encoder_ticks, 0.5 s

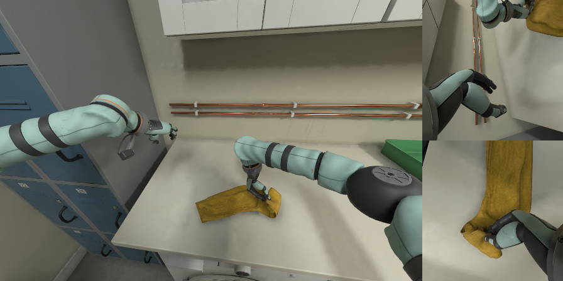R joints 100 21 -88 61 135 -121 28, 512 -73 32, -24 -82 -53, 15 50 -85, 0, tips 15 37 103, 19 47 106, 6 45 105. L joints 73 94 -44 123 90 -67 18, 524 297 225, 47 34 -81, -67 74 -8, 39, tips 12 -13 105, 18 -65 105, 3 -65 106. Torso joints 214. Base. Head 15 24. Camera 167 25 481, 81 23 -54, 25 -97 -4
3181,2285,1044,2742,3580,670,2363,0,15,37,103,19,47,106,6,45,105,2874,3120,1546,3447,3075,1291,2258,39,12,-13,105,18,-65,105,3,-65,106,214,0,0,2048,2218,2321

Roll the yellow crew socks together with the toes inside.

3153,2333,1095,2805,3519,752,2337,14,13,25,104,17,51,105,4,52,105,2874,3120,1546,3447,3075,1290,2259,39,13,-13,105,18,-64,105,3,-65,105,214,0,0,2048,2218,2322
